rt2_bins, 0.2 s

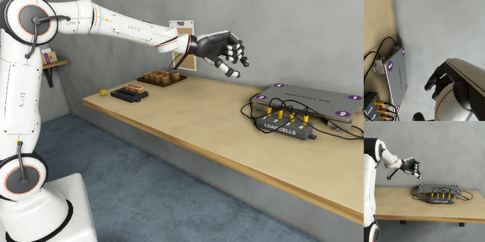R 808 66 216, 49 -69 -53, 86 47 18, 37, tips 21 26 166, 21 107 167, 9 62 105, -14 57 94, -31 55 84. Camera 235 -638 475, 36 81 -45, 89 -45 -9

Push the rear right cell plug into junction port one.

1 128 128 128 128 128 128 185 128 128 128 128 128 128 128 128 128 128 128 128 128 128 128
